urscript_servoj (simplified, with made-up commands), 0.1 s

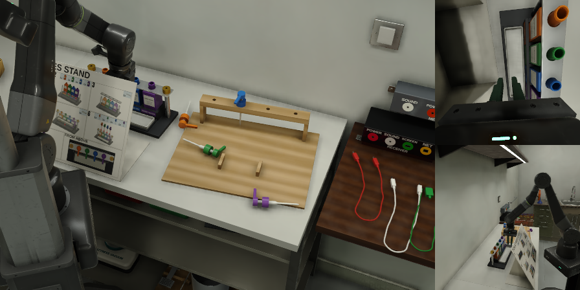R joints 32 38 96 11 45 -90, 420 -268 965, 9 10 -99, 77 -64 1, 18. Torso joints 533. Base. Camera -1065 -189 2095, 71 -19 -67, -25 -97 1
servoj([0.5639, 0.6659, 1.6752, 0.1904, 0.7847, -1.5731])
rq_move(214)
set_torso([0.533])
set_base([0.000, 0.000, 0.0000])

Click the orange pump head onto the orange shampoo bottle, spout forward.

servoj([0.6005, 0.6075, 1.5877, 0.1574, 0.9331, -1.4820])
set_base([0.000, 0.000, 0.0001])
